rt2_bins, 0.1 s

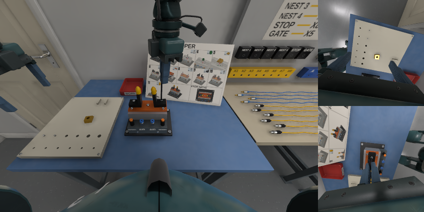R 428 -16 1073, 2 1 -100, -95 -33 -2, 4. L 367 385 1059, 1 0 -100, 100 1 1, 110. Base. Head 0 43. Camera 112 0 1246, 73 0 -68, 0 -100 0

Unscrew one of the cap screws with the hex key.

0 128 128 127 127 128 151 255 128 128 128 128 128 128 0 128 128 128 128 128
